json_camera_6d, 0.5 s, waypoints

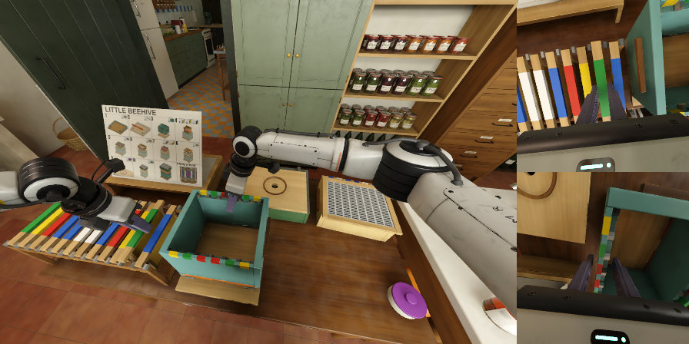R -90 103 583, -26 67 69, -14 68 -72, 41. L -336 160 499, 3 56 82, 99 10 -10, 19. Base. Camera 653, 0 -72 -70
{"right": {"position": [-0.090, 0.103, 0.583], "rotation": [0.955, 0.287, 0.080, -0.145, 0.681, -0.718], "gripper": 0.041}, "left": {"position": [-0.336, 0.160, 0.499], "rotation": [0.143, -0.819, 0.556, 0.989, 0.102, -0.104], "gripper": 0.019}, "base": [0.000, 0.000, 0.000]}

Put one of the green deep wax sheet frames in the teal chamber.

{"right": {"position": [-0.070, 0.031, 0.513], "rotation": [0.955, 0.286, 0.080, -0.144, 0.681, -0.718], "gripper": 0.041}, "left": {"position": [-0.336, 0.073, 0.415], "rotation": [0.143, -0.819, 0.556, 0.989, 0.103, -0.104], "gripper": 0.000}, "base": [0.000, 0.000, 0.000]}
